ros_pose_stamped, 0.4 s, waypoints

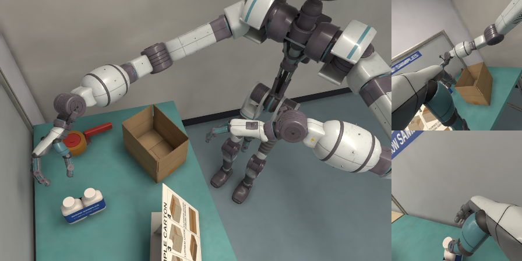R 978 -371 223, 31 68 -67, 92 -40 2, 53, tips 21 22 153, 30 95 154, 6 95 155. L 519 15 300, 15 -27 -95, -47 83 -31, 119, tips 22 14 152, 30 -128 154, 5 -130 154. Base. Camera 1120 206 1137, -54 -29 -79, -60 79 11
right_pose: {position: {x: 0.9777, y: -0.3714, z: 0.2227}, orientation: {x: -0.762, y: -0.504, z: -0.345, w: 0.217}}
right_gripper: {position: 0.0529}
right_thumb: {thumb_x: 0.0212, thumb_y: 0.0215, thumb_z: 0.1535}
right_index: {index_x: 0.0301, index_y: 0.0947, index_z: 0.1545}
right_middle: {middle_x: 0.0058, middle_y: 0.0949, middle_z: 0.1547}
left_pose: {position: {x: 0.5188, y: 0.0150, z: 0.2997}, orientation: {x: -0.251, y: 0.956, z: -0.150, w: 0.039}}
left_gripper: {position: 0.1190}
left_thumb: {thumb_x: 0.0218, thumb_y: 0.0141, thumb_z: 0.1518}
left_index: {index_x: 0.0296, index_y: -0.1276, index_z: 0.1543}
left_middle: {middle_x: 0.0053, middle_y: -0.1301, middle_z: 0.1543}
base: {forward: 0.0000, left: 0.0000, turn_left: 0.000}

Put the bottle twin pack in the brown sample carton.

right_pose: {position: {x: 0.9990, y: -0.3200, z: 0.1449}, orientation: {x: -0.759, y: -0.508, z: -0.341, w: 0.221}}
right_gripper: {position: 0.0526}
right_thumb: {thumb_x: 0.0212, thumb_y: 0.0229, thumb_z: 0.1535}
right_index: {index_x: 0.0300, index_y: 0.0940, index_z: 0.1544}
right_middle: {middle_x: 0.0059, middle_y: 0.0944, middle_z: 0.1546}
left_pose: {position: {x: 0.5189, y: 0.0149, z: 0.2993}, orientation: {x: -0.251, y: 0.956, z: -0.149, w: 0.039}}
left_thumb: {thumb_x: 0.0219, thumb_y: 0.0142, thumb_z: 0.1520}
left_index: {index_x: 0.0296, index_y: -0.1298, index_z: 0.1534}
left_middle: {middle_x: 0.0054, middle_y: -0.1296, middle_z: 0.1545}
